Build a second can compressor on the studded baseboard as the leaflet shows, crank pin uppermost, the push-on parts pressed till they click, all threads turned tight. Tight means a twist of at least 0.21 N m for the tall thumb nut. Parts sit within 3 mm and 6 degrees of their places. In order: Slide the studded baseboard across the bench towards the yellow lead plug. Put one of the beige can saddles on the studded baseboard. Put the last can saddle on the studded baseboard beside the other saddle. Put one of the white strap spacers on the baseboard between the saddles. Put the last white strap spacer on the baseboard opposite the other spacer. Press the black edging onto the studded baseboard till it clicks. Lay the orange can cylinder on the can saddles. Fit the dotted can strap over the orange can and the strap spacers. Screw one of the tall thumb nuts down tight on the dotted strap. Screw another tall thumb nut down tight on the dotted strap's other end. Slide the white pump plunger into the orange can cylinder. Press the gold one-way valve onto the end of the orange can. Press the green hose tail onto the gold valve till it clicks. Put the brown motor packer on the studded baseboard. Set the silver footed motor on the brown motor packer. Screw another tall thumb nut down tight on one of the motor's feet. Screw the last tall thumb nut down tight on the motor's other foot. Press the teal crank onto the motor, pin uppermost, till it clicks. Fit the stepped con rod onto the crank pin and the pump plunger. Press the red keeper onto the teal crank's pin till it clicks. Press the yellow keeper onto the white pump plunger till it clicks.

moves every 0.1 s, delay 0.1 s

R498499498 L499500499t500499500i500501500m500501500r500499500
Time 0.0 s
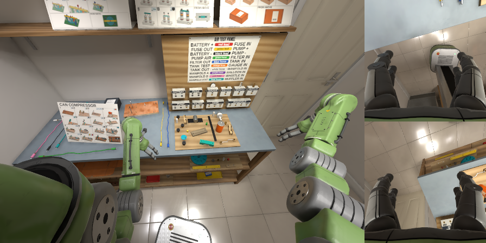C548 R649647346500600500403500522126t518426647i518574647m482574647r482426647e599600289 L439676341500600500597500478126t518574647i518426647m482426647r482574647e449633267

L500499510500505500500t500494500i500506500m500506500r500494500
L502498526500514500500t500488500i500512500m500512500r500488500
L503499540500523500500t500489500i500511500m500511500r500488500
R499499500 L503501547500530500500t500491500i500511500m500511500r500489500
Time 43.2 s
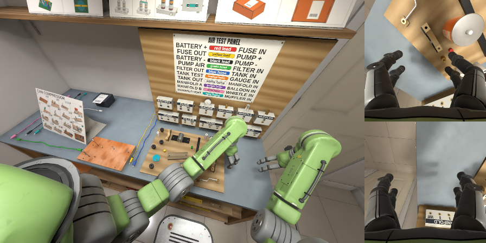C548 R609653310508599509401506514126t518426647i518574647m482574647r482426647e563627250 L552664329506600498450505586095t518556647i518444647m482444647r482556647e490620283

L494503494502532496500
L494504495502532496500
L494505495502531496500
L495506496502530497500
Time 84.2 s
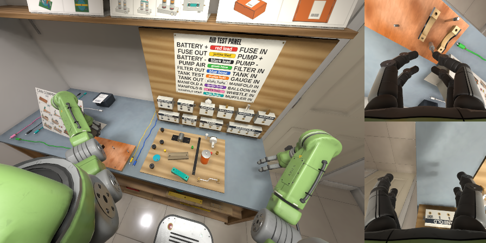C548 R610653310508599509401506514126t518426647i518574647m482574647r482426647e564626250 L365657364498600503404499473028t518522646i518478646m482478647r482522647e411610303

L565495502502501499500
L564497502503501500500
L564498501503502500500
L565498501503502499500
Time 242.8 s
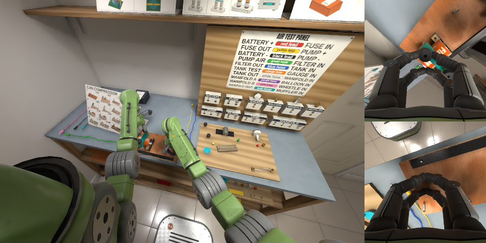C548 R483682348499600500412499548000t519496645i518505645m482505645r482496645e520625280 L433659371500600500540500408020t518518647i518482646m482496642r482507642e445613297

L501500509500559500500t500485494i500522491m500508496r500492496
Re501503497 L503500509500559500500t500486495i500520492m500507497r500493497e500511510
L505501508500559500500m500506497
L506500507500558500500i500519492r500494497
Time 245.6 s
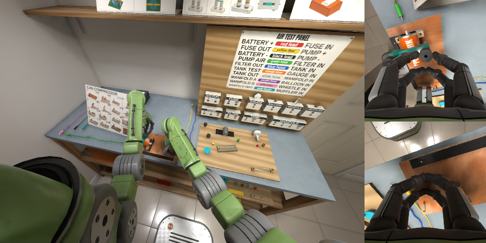C548 R483682347499600500412499548000t519496645i518505645m482505645r482496645e520625280 L441659370500600500546500589025t518521647i518480647m482493643r482509643e448620297

L501500505500467500500t500505499i500495500m500491501r500508501
L501500507500456500500t500505499i500497500m500487502r500511502
L500500508500447499500t500502500m500488503r500510502
L498499509500443499500t500499500m500491502r500507502
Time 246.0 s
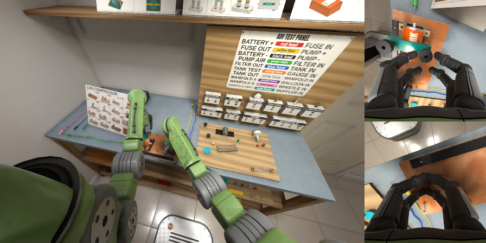C548 R483682347499600500412499548000t519496645i518505645m482505645r482496645e520625280 L442660372500600500494500600033t518526646i518476647m482483644r482518645e448617298

L496500509500442500500r500504501
L495500507500442500500m500497501
L494500506500442500500
L493500505500441500500r500501500
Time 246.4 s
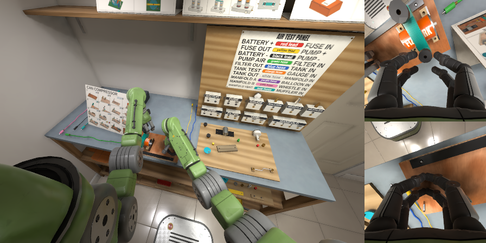C548 R483682347499600500412499548000t519496645i518505645m482505645r482496645e520625280 L440659376500600500421500561032t518524646i518476647m482477646r482523646e447611300

L492500503500441500500
L491500500500442500500e497493499
L491500499500442500500e497495498
Re501506497 L492500497500442500500
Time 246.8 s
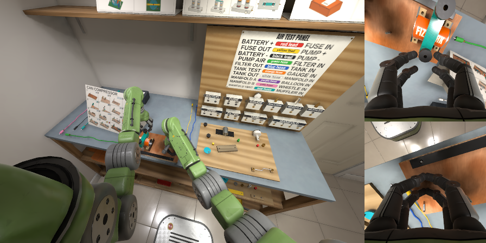C548 R483683347499600500412499548000t519496645i518505645m482505645r482496645e520625280 L437660376500600500402500480032t518524646i518476647m482476647r482524646e446607301

L493500496500441500500
L494501493500442500500
L495499493500442500500e499496493
L497500492499441500500e499502494
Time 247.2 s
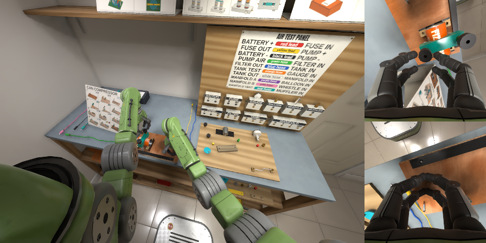C548 R483682347499600500413500548000t519496645i518505645m482505645r482496645e520626280 L434659374500600500451500413032t518524646i518476647m482476647r482524646e445604299

L498500492499441500500e500503493
L500501491500441500500e501502492
L502500491500441500500e502504491
Re501504497 L505500492500442500500e502507493
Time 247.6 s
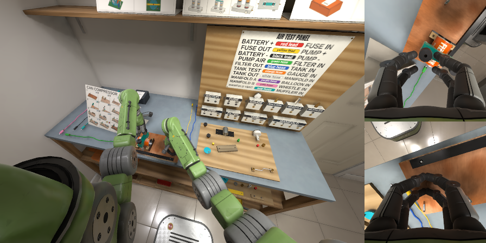C548 R483682347499600500413500548000t519496645i518505645m482505645r482496645e520626280 L433659371500600500534500406032t518524646i518476647m482476647r482524646e445605295

L507500494499442500500e503504495
L508500495499441500500e503502496
L508501496500442500500e503503496
Re501504497 L508501498500441500500e503505498
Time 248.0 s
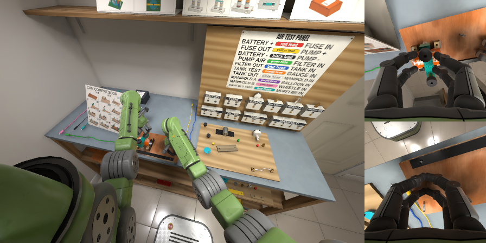C548 R483682347499600500413499548000t519496645i518505645m482505645r482496645e520625280 L436659368500600500593500464032t518524646i518476647m482476647r482524646e446606293

L508500500500444500500e503501499
L507500501500455500500e502498500
L505500501500470500500
L502500501500484500500
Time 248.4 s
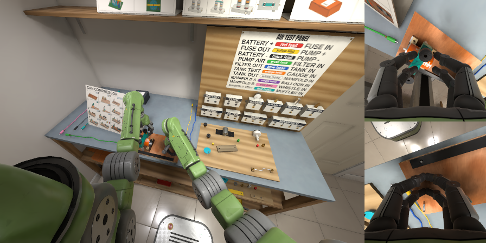C548 R483683347499600500413500548000t519496645i518505645m482505645r482496645e520626280 L439660368500600500594500534032t518524646i518476647m482476647r482524646e447607292

hold
hold
hold
L500500500500501500500t500495500i500506500m500506500r500495500
L500501500500502500500t500489500i500511500m500511500r500490500
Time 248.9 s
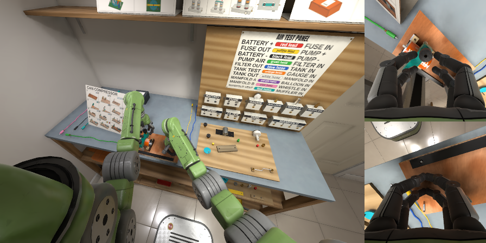C548 R483683347499600500413499548000t519496645i518505645m482505645r482496645e520625280 L439660368500600500590500543032t518524646i518476647m482476647r482524646e447607292

L500501500500504500500t500497499i500506498m500506498r500495499
L499500499500505500500t500489496i500517493m500517493r500484494
L498501499500509500500t500480490i500531484m500527485r500474486
L498500500500514500500t500475488i500536480m500530483r500470483
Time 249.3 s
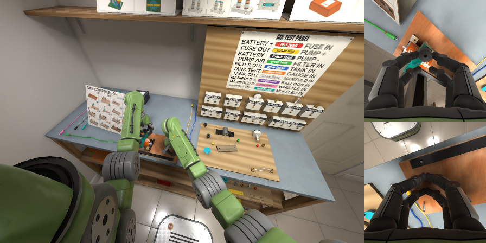C548 R483683347499600500413499548000t519496645i518505645m482505645r482496645e520625280 L439660368500600500592500538022t518520646i518481646m482487645r482514645e447607292

L497499499500523500500m500520488r500479488
L495499499500532500500t500474488i500537480m500522488r500478488
L493499500500542500500
L492499502500550500500r500478487
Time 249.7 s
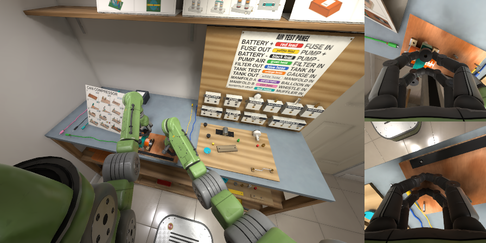C548 R483683347499600500413500548000t519496645i518505645m482505645r482496645e520625280 L438660368500600500600500507019t518518646i518483646m482496641r482506641e447608292

Re501503497 L492499503500554500500e497511506
L493500504500556500500e497512507
L494500506500555500500
L495499507500555500500
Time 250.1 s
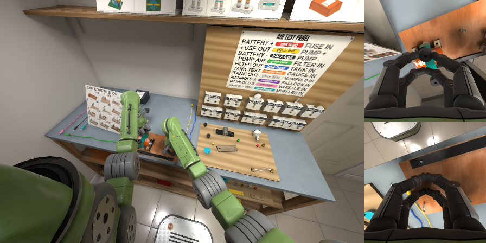C548 R483682347499600500413499548000t519496645i518505645m482505645r482496645e520625280 L435659369500600500577500436019t518518646i518483646m482496641r482506642e445612294

L497499508500555500500
L498500508500555500500
L500500508500556500500
L502499508500556500500
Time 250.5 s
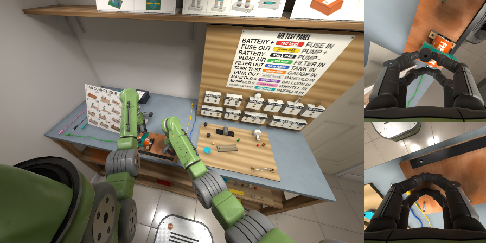C548 R483682347499600500413499548000t519496645i518505645m482505645r482496645e520625280 L433659372500600500508500400019t518518646i518482646m482496641r482506642e444614298

L503499507500555500500
L504500507501553500500
L504500505500544500500
L504499503500533500500
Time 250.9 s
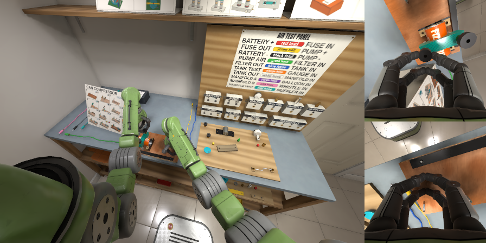C548 R483682347499600500413499548000t519496645i518505645m482505645r482496645e520625280 L434659375500600500434500425019t518518646i518482646m482496641r482506642e445616301

L504500502500527500500
L504500502500526500500
L504499501500526500500
L504499501500526500500
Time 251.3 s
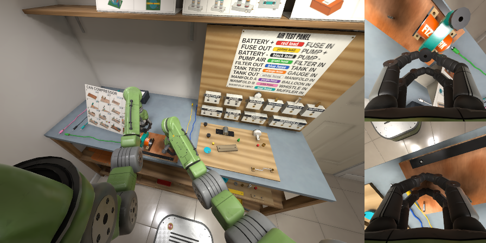C548 R483682347499600500412499548000t519496645i518505645m482505645r482496645e520625280 L436659376500600500408500461019t518518646i518482646m482496641r482506642e445618303

L504500501500526500500
L504500500500526500500e501498501
Re501505498 L504499500500526500500e502495500
Re501505498 L504500499500526500500e502499500
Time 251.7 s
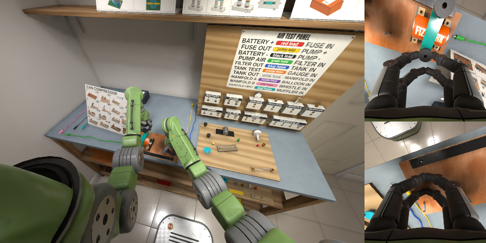C548 R483682347499600500412500548000t519496645i518505645m482505645r482496645e520625280 L437659377500600500400500498019t518518646i518482646m482496641r482506642e446619303

L504499499500526500500e501501499
L504499499499526500500e502499500
L504500498499526500500e502499499
L503500498500527500500e502500499
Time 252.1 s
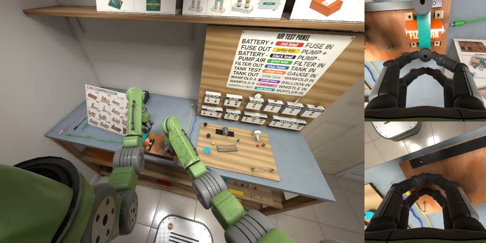C548 R483682347499600500412500548000t519496645i518505645m482505645r482496645e520625280 L439660376500600500407500536019t518518646i518482646m482496641r482506642e446619303

L503499497500526500500
L503499497500526500500e502500498
Re501508498 L503500497500527500500e501498499
L502500496500527500500
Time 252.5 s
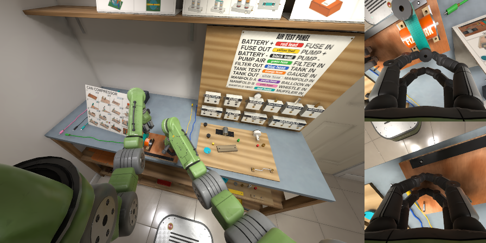C548 R483683347499600500412500548000t519496645i518505645m482505645r482496645e520625280 L441660375500600500427500568019t519518646i518482646m482496641r482506642e447619302

L502499496500526500500e501499497
L502500497500525500500e501499498
L501500497500520501500
L500499498500514501500
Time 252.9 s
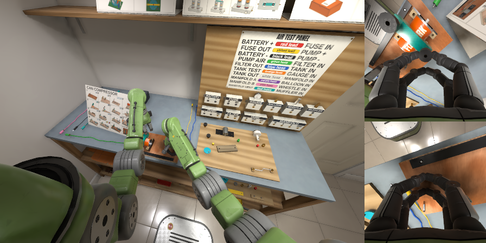C548 R483683347499600500413499548000t519496645i518505645m482505645r482496645e520626280 L442660374500600500456500590019t519518646i518482646m482496641r482506642e447619300

L500500499500510500500
L500500500500498500500t499474487i501537479m500522486
Li501537479
Li502537479
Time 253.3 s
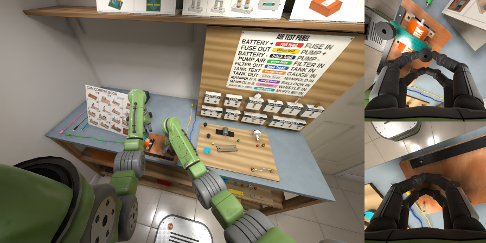C548 R483683347499600500412499548000t519496645i518505645m482505645r482496645e520626280 L442660374500600500466500594019t520518646i518483646m482496641r482506642e448620300

L500500500i502537479
Li502537479
L500500500500502500500i502537479
L500500499500506500500i502537479
L501500499500510500500i502537479e500498499
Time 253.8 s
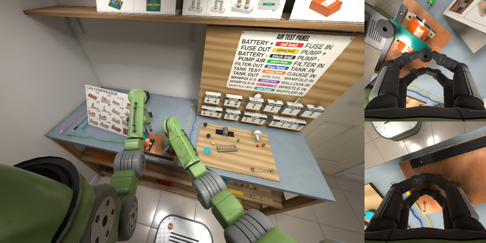C548 R483683347499600500412499548000t519496645i518505645m482505645r482496645e520626280 L442660374500600500465500594019t520518646i518483646m482496641r482506642e448620300

L501500498500513500500t498474487i502537479
L500500498500514500500i503537479
L500500501500497500500i503537479
Li503537479
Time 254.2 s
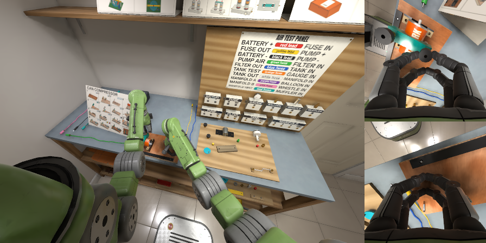C548 R483683347499600500413499548000t519496645i518505645m482505645r482496645e520626280 L442661373500600500479500598019t520518646i518483646m482496641r482506642e448620300

Li503537479
Li503537479
Li503537479
L501500500500502500500i503537479
L501500499500507500500i503537479
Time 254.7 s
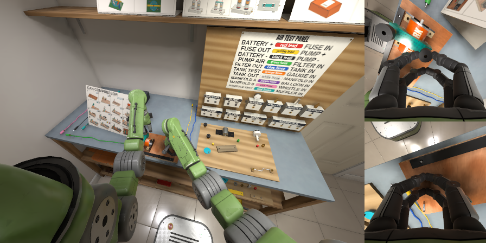C548 R483683347499600500413500548000t519496645i518505645m482505645r482496645e520626280 L442661373500600500472500596019t519518646i518483646m482496641r482506642e448620300

L501500498500513500500i503537479
L501500498500516500500i503537479
L501500498500517500500i504537479
Re501505497 L501500497500518500500i504537479e500498497
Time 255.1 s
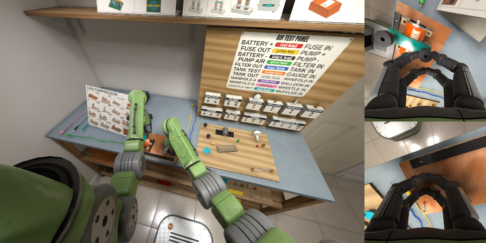C548 R483683347499600500413499548000t519496645i518505645m482505645r482496645e520626280 L442661373500600500488500599019t519518646i518482646m482496641r482506642e448620299

L500500497500517500500i504537479
L500500498500513500500i504537479
L500500499500509500500i504537479
L500500499500506500500i504537479
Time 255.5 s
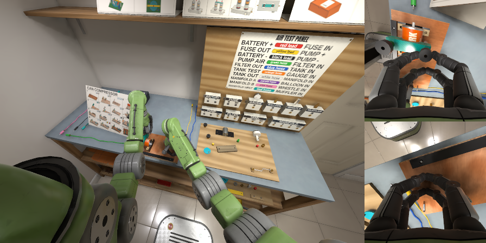C548 R483684347499600500412499548000t519496645i518505645m482505645r482496645e520626280 L442661372500600500508500600019t520518646i518482646m482496641r482506642e448621298

Re501505497 L500500499500506500500i504537479e500497499
L500500499500506500500i504537479
L500500499500506500500i505537479
Li505537479
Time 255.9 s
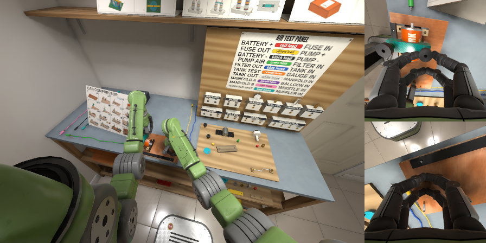C548 R483684347499600500412499548000t519496645i518505645m482505645r482496645e520627280 L442661371500600500514500599019t520518646i518482646m482496641r482506642e448620298

L500500500i505537479
L500500500500500500500i505537479
Li505537479
Li505537479
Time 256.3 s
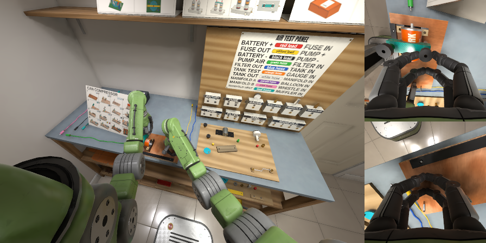C548 R483684347499600500412499548000t519496645i518505645m482505645r482496645e520627280 L442661371500600500514499599019t520518646i518482646m482496641r482506642e448620298

Li506537479
Li506537479
Lt498475488i504536480m500521487r500478487
Lt499487495i503518493m500510495r500489495
Lt500501500i500501500m500501500r500499500
Li500499500m500499500r500501500
Lt500501500i500499500m500499500r500501500
Lt500501500i500498500m500499500r500501500
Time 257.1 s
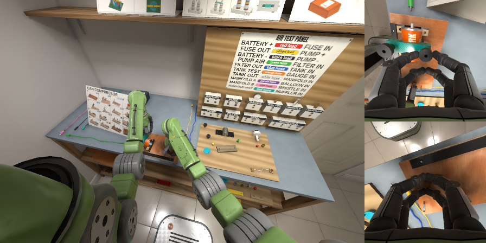C548 R483684347499600500412499548000t519496645i518505645m482505645r482496645e520627280 L442661371500600500515500599024t520521646i518481647m482494642r482508643e448620298

Lt500502500i500497500m500497500r500502500
Lt499508500i500493500m500486502r500512502
Lm500484503r500515503
Lt499504500i500496500m500485503r500514503
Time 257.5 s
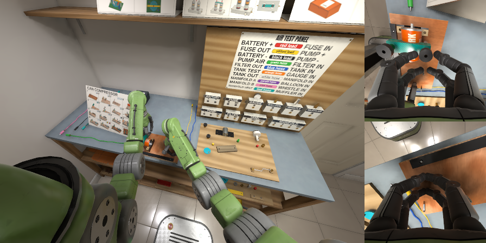C548 R483684347499600500412499548000t519496645i518505645m482505645r482496645e520627280 L442661371500600500515500599034t520526646i518476647m482486643r482514644e448620298

Lt499499500m500491502
Lr500505501
Lm500497501
R503502497
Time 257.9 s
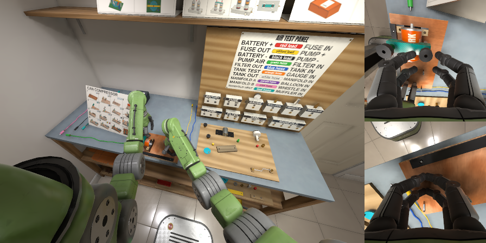C548 R483684347499600500412499548000t519496645i518505645m482505645r482496645e520627280 L442661371500600500515500599037t519527646i518473647m482475646r482526646e448620298

R504487497
R516474498500491499500t500526484
R536468498501478500500i500463474
R551476495500469500500 L498490496500499500500
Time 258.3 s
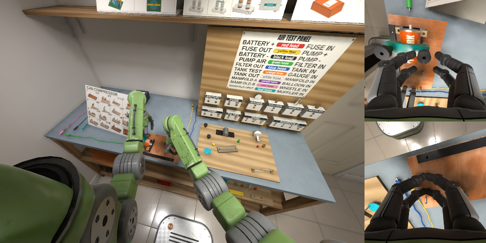C548 R488677346500600500408500540000t519497645i518506646m482505645r482496645e522626278 L442661370501600500515500599037t518527646i518473647m482474646r482526646e449620296

R555485496500466500500 L493477494500497501500
R554491497500465499500 L477475488501492501500
R550494498500464499500 L459484479501486501500
R547495498500464499500 L447493471501482501500
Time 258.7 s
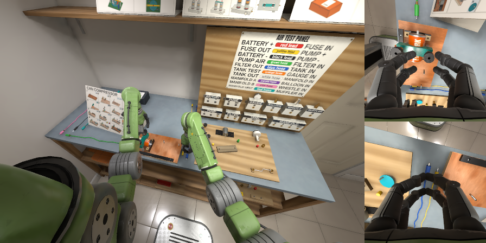C548 R509671345499600501400499493000t519497646i518506646m482505645r482496645e531627274 L435654368500600501507499600037t518527646i518473647m482474646r482526646e446616295

R545496498500465499500t500522486i500467478m500469480r500531479 L444496467501479502500
R544498498500465499500t500516491i500475486m500478487r500522487 L445498465501478502500
R543498498500465499500t500509495i500485493m500487494r500513494 L448499463501477502500
R543498498500465499500t500501499i500495498m500498499r500503499 L450501461501477502500
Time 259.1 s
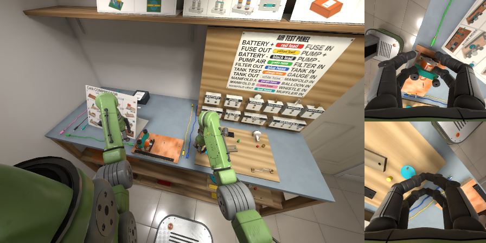C548 R528670345499600501417500444000t519496646i518506646m482506645r482496645e540625271 L412652354498600503477497597037t518527646i518473647m482474646r482526646e440617286

R542498498500465499500t500500499i500497499m500500499r500501499 L451501459501477502500
R540499498500465499500m500499499r500501499 L452501457502477502500
R539499498500465499500i500497499 L453502455502477502500
R540499498500465499500 L455502454502478502500
